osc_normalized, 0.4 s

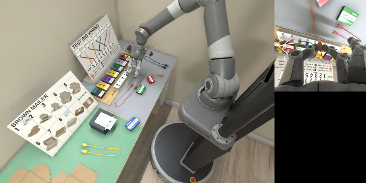R 619 -26 931, 14 17 -98, -51 86 7, 8, tips 0 -17 175, 30 95 176, 0 14 178, -30 95 176. Base. Camera 64 595 1777, 37 -44 -82, -76 -65 0

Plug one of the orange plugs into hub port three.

[0.130, 0.382, -0.009, 0.198, -0.275, -0.312, 1.00, 0.000, 0.000, 0.000, 0.000, 0.000, 0.000, 0.000, 0.000, 0.000, 0.000, 0.000, 0.000, 0.000, 0.000, 0.000]
